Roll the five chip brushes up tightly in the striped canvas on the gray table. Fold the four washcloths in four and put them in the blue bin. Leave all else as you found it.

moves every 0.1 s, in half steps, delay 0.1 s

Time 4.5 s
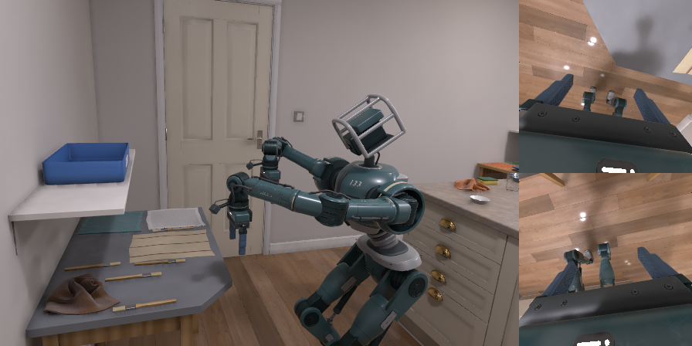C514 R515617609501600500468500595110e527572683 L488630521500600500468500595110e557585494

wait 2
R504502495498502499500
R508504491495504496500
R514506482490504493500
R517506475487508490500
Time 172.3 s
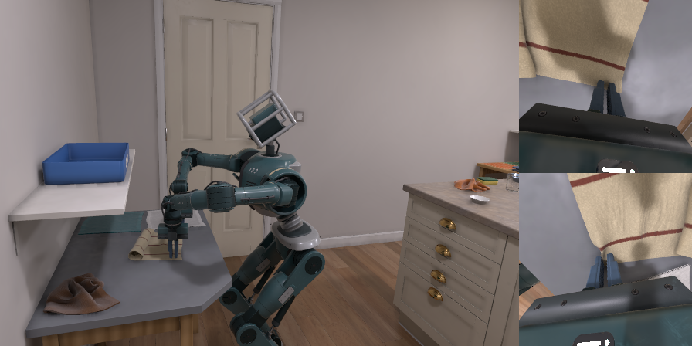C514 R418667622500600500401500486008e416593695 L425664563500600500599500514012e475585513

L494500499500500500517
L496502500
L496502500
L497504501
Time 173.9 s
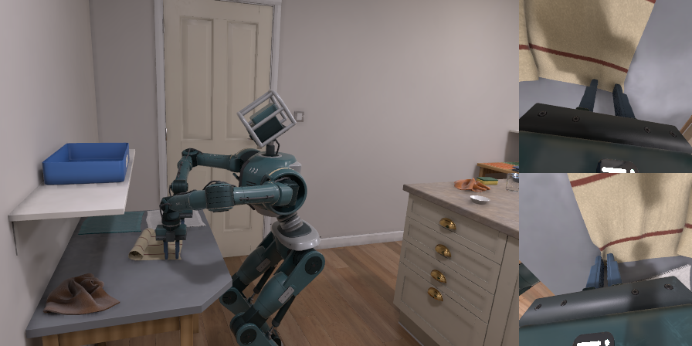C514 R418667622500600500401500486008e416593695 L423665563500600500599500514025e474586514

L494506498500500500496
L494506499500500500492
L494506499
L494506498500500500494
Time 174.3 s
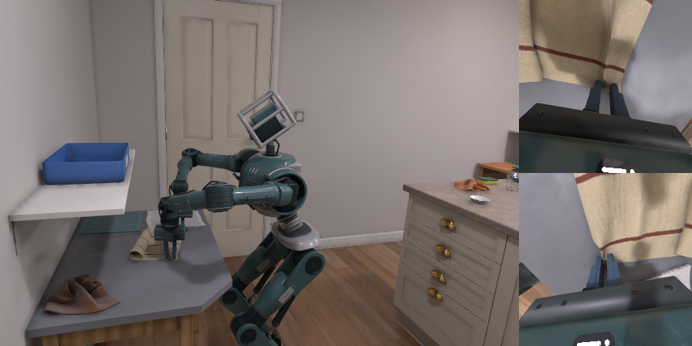C514 R418667622500600500401500486008e416593695 L422665563500600500599500514016e473586515

L494506498
L494506498500500500496
L493506497
L492506499498500499497
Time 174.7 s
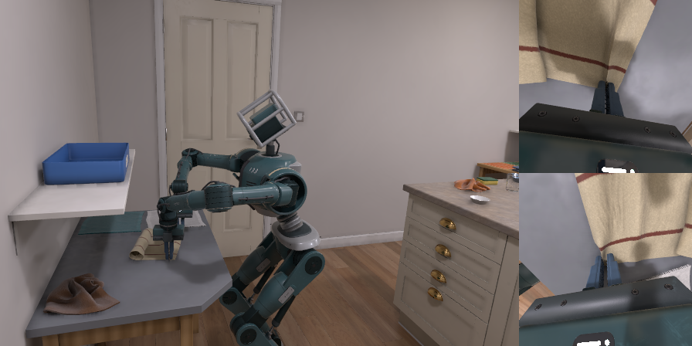C514 R418667622500600500401500486008e416593695 L421665562500600500599500514004e473586515

hold
hold
hold
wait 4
R497496501499500502500 L498498499501498503500
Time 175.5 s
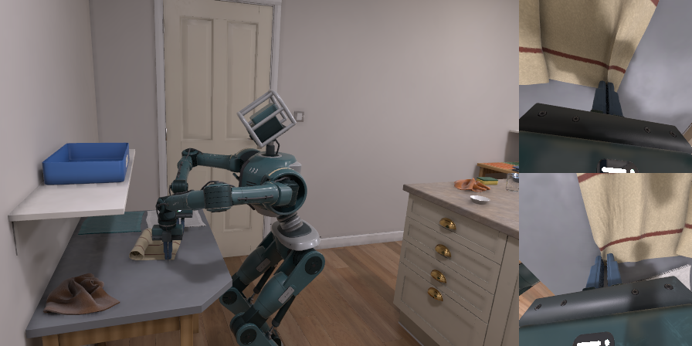C514 R418667622500600500401500486008e416593695 L420665562500600499599500513002e472586516

R496490500498500506500 L496492498500498504500
R494484499499500508500 L494486499499500506500
R491480501499500508500 L492480499498500510500
R485460500497500516495 L487464499497500518500
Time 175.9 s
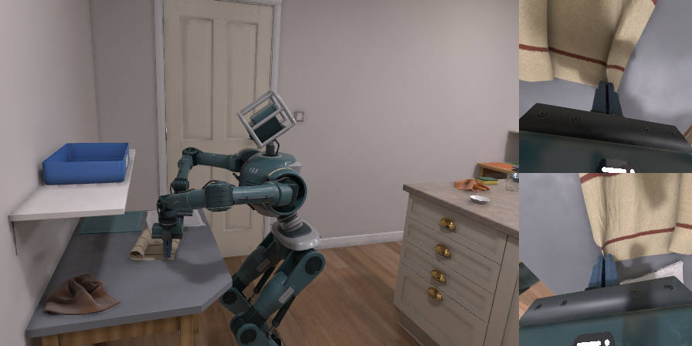C514 R417664622496600499401496486003e417592696 L419663562496600499599504514002e473585515

R478438500497500527500 L479446498497500527500
R467426497497500533500e507452505 L471438496496500531500e523462488
R452428495495500533500e507454503 L458440495495500533500e517462496
R438436493495500533500 L449446493495500533500e509474499
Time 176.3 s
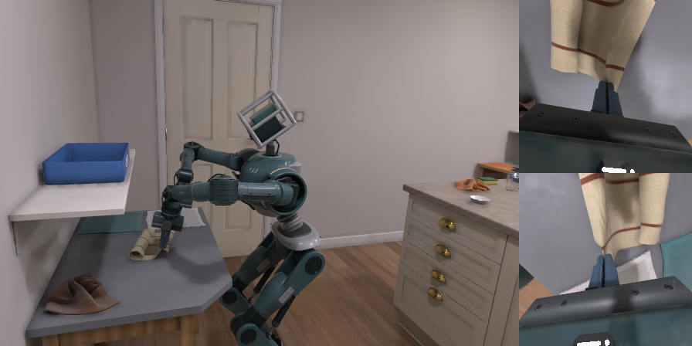C514 R411651621476597497404476486002e418585697 L414652562476597497596524514002e477580513

R430448492495502533500 L442456493495500533500
R422462489495502533500 L434468492495500533500
R418476489495500533500 L430480492495500533500
R415492490496500529500 L430494492496500529500
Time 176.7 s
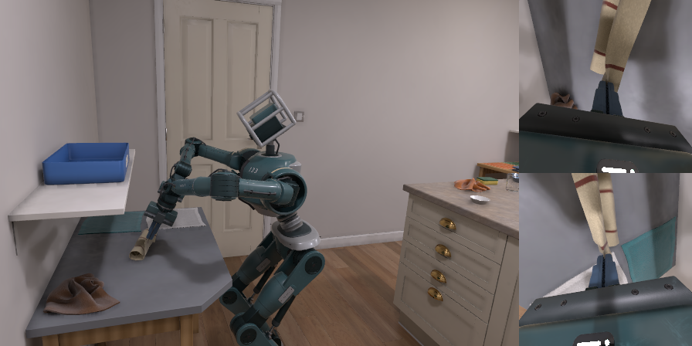C514 R396641620454589493412454488002e419579698 L401643560454589493588546512002e478576513

R418506489498500521500 L430506492498500521500
R422522489499500513500e493514486 L433520493499500513500e473520523
R430534490e492516483 L440528494e471520527
R447536493 L457530495
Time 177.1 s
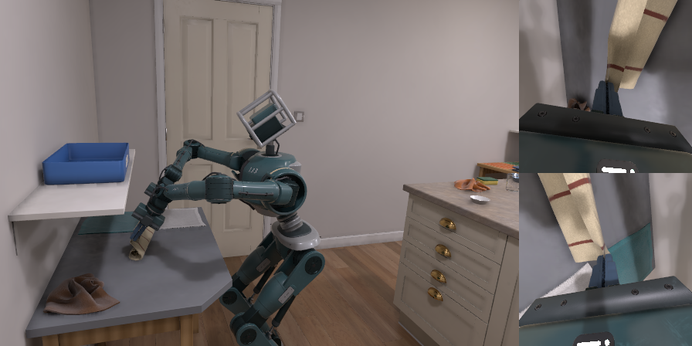C514 R379643617443582492419443488002e418582696 L386646559443582492581557511002e473580516

R465532496 L471528496
R473530497 L479526498
R476532496498500499500 L481526498500500500500
R479532498500500496500 L483526499502500496500
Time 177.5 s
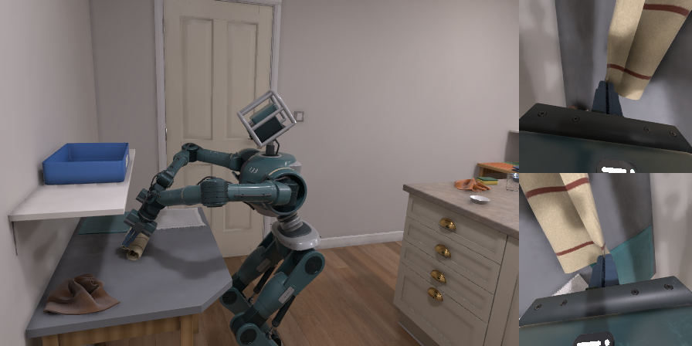C514 R371650617443582492419443488002e417586693 L380651558443582492581558511002e469584520

R486530498501500494500 L487526501502500494500
R487528499501500494500 L489524500501500494500
R488528497501500494500 L490522498501500494500
R492518499 L494514499
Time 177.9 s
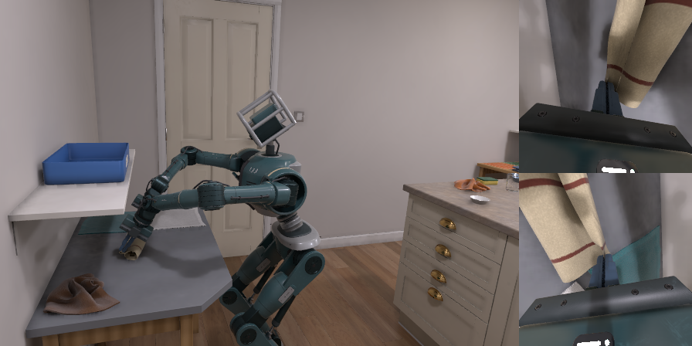C514 R368656616446584492417446488002e416589691 L377656558446584492583555512002e466588523

hold
L500500500
hold
hold
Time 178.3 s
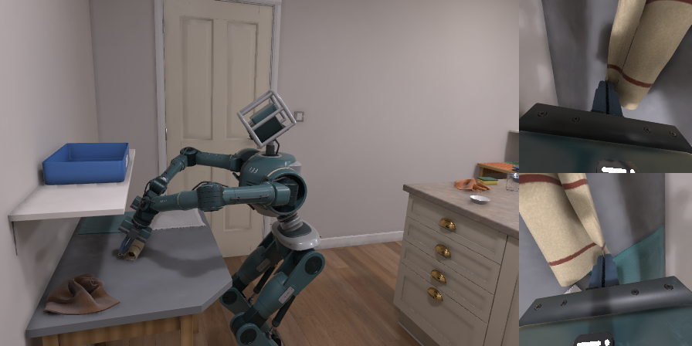C514 R367658616448585493416447488002e415590690 L376658557447585493584553512002e465589524

hold
hold
R498508499501500494500 L500506500501500492500
R498516499502500486500 L500514500503500484500
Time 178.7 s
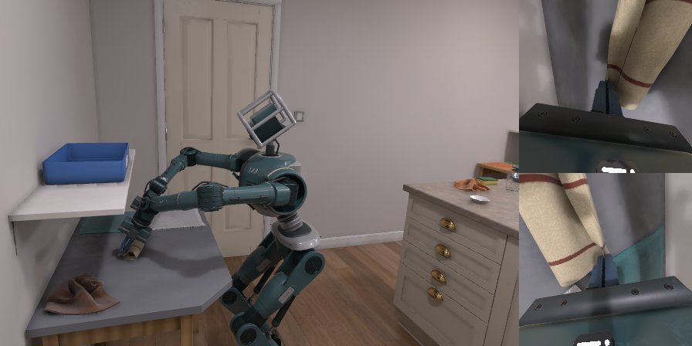C514 R367658616448585493416448488002e415590690 L376658557448585493584553512002e465589524

R498522499503500482500 L502518501502500481500
R500520500503500482500 L504518500502500481500
R500518500503500482500 L502516501503500482500
R500518500502500481520e498502484 L502514501503500484520
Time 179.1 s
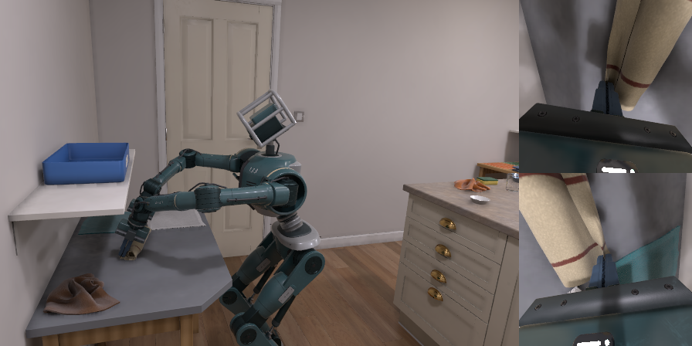C514 R367663616460591495410459487002e415592687 L377661557460591494591540513002e463591527

R498512499e498500488 L500510500500500489500e490500518
R496500498
L498504499
R498498499500500500504 L500504500500500500504
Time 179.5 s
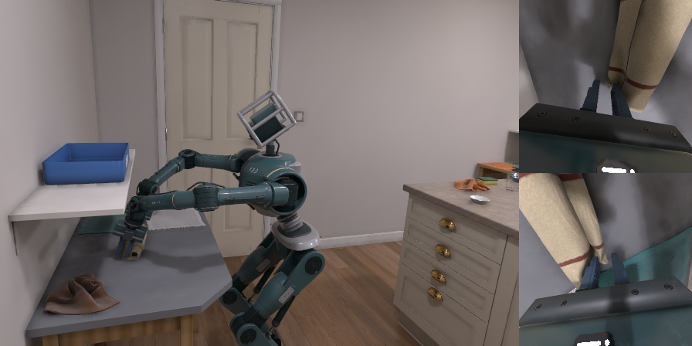C514 R366664616466594495407466487022e415593685 L376662557466594495593535513022e461592531

R497486501 L500490500
R497470501500500504504 L498476499499500502505
R498460499 L496462498499500506500
R501462498498500504510 L499460502500500504510
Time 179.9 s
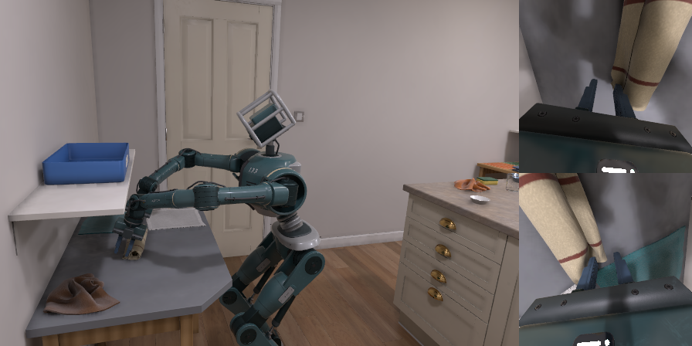C514 R366660616464593495408464487030e415591686 L376659558465594495593535513030e461591530

R520474489495498496500 L511472511505502498500
R541484480495496487511 L522486525511504489511
R550488474492496483500 L526490531513504486500
R550492474493496482511 L528492531512504483511
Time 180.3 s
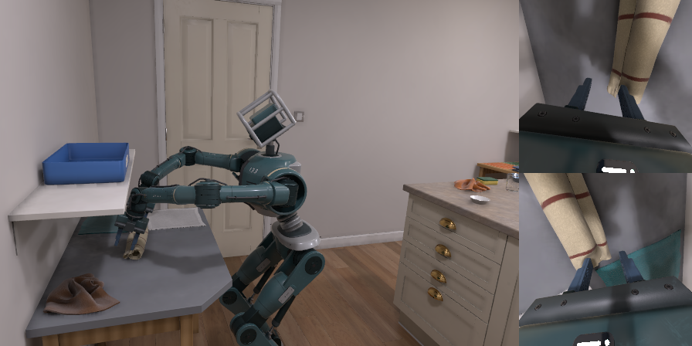C514 R371655613469595491406469487050e415589687 L379654561468595500594532513050e463588529

R541502476496498479500 L525500534509502480500
R532510475500498474511 L520508535506500476511
R528512475503500473500 L519512536504500476500
R525512478504500476500 L518512534504500476500
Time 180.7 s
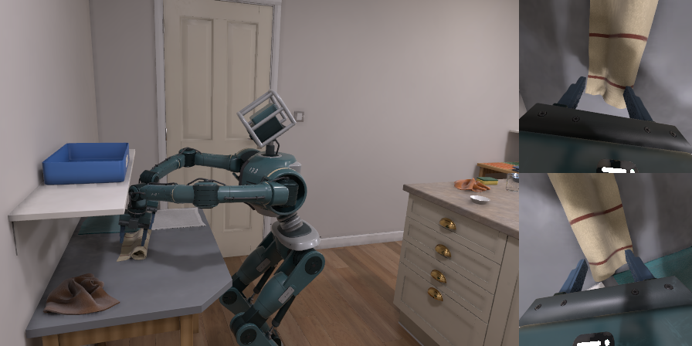C514 R380655608486598489402484486070e415590684 L384654568483598506598516514070e461589532

R515506485502500486500e500500480 L510506522
L503502508
L500500500500500500500
hold
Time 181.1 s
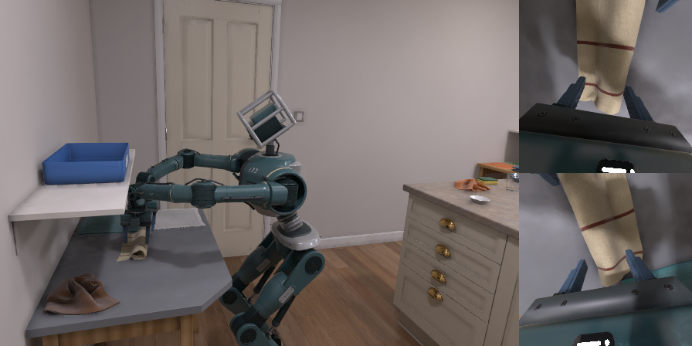C514 R382657605495599490401493486070e414591679 L386655572491599507599507514070e458591537

hold
R500508500502496496503 L504508502500496496503
R500516500501492492505 L507516503501492492504
R499520497502490490500 L509520504502490490500
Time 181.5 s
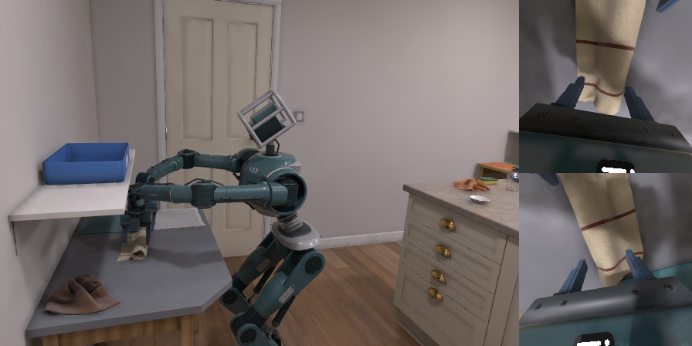C514 R382658605497600491401495484074e414591679 L386656572494600508599505516074e458591538

R498518499501490492500 L509518504501490492500
R498518499 L507518503e495502507
R500518500 L502518501501498498500
R500518500 L500516500
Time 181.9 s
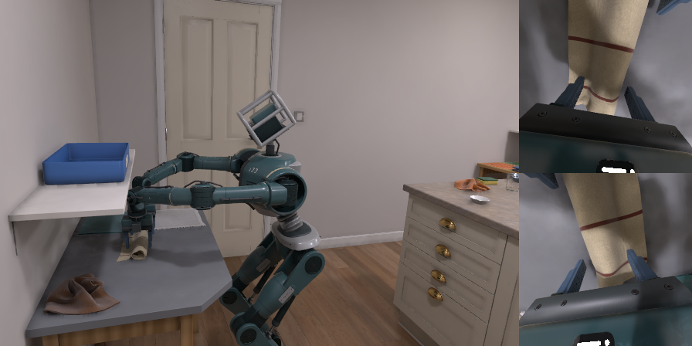C514 R382662605502600491402500479075e414594677 L388660573498600508598500521074e457593539

R500518500500500500497 L500518500500500500497
R500516500 L500518500
R502514501500500500497 L502514501500500500497
R502510501 L502508501
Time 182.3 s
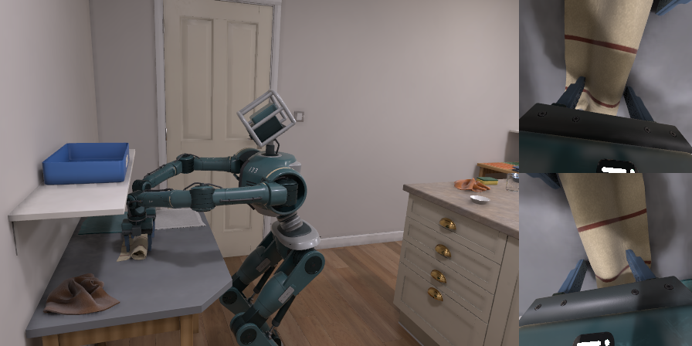C514 R382665605502600491402500479069e414596676 L388664573498600508598500521068e457595540

hold
hold
R500498500500500500497 L500500500500500500497
hold
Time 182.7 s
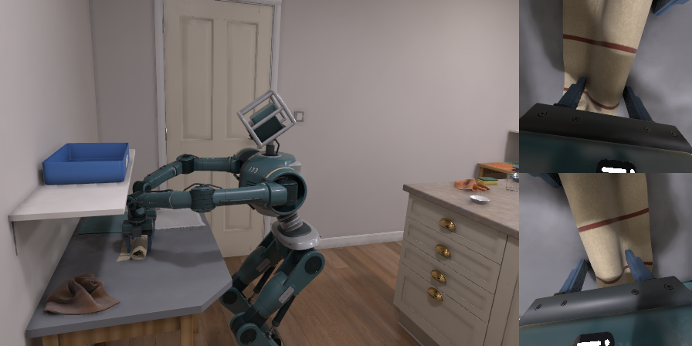C514 R382666605502600491402500479066e414597676 L388665573498600508598500521065e457596540

R500500500500500500497 L500500500500500500497
R500500500
R500500500500500500497 L500500500500500500497
hold
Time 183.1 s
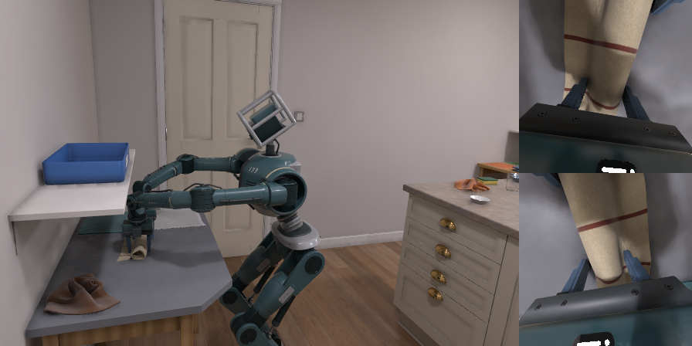C514 R382666605502600491402500479060e414597676 L388665573498600508598500521059e457596540

R500500500500500500497 L500500500500500500497
hold
hold
hold
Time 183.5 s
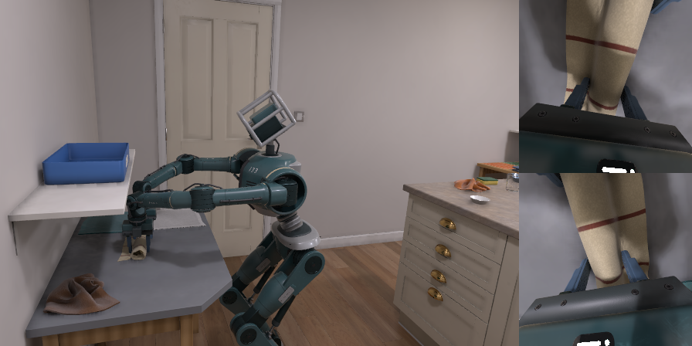C514 R382666605502600491402500479057e414597676 L388665573498600508598500521056e457596540

R500500500500500500497 L500500500500500500497
hold
R502500501500500500497 L502500501500500500497
hold
